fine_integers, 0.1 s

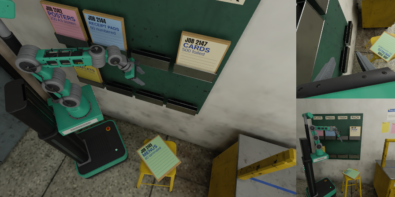R 485 -113 1239, 52 -8 -85, -42 -89 -17, 66. Camera 221 -720 2061, 24 47 -85, 90 -44 1
48523,-11262,123946,-28856,7137,-8431,6558

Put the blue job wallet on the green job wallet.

46948,-9068,129094,-28148,8036,-8298,6558
